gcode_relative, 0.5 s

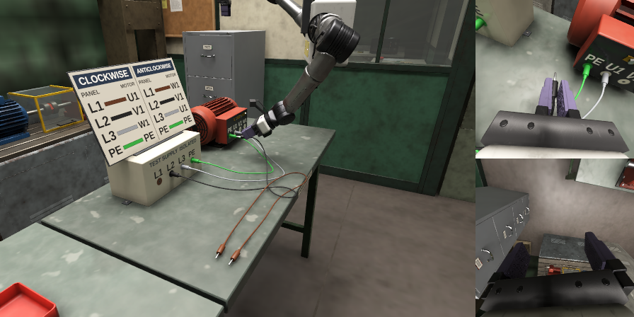R 541 -304 1428, 0 0 -100, 0 100 0, 94. L 344 467 966, 84 -7 -54, -8 -100 0, 12. Camera 238 1609 1374, 11 -90 -41, -99 -12 0

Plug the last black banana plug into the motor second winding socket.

T2 G91 G1 X-20.6 Y-111.6 Z-3.8 A0.0 B0.0 C-10.9 S0.3
